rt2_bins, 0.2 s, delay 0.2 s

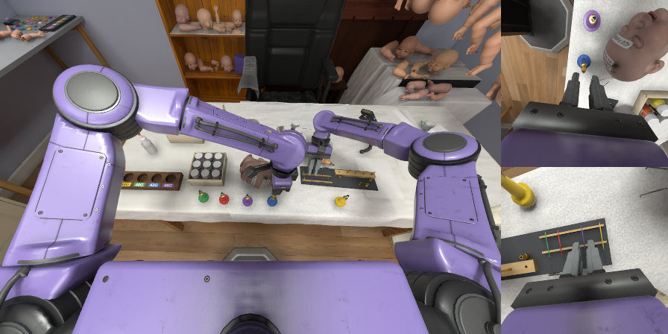R 488 -269 25, -50 5 -86, 11 99 -1, 14. L 356 -86 139, 0 0 -100, 100 0 0, 22. Base. Head 0 58. Camera 119 0 651, 53 0 -85, 0 -100 0

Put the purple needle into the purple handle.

0 128 128 128 128 128 128 255 128 128 128 128 128 128 196 128 128 128 128 128
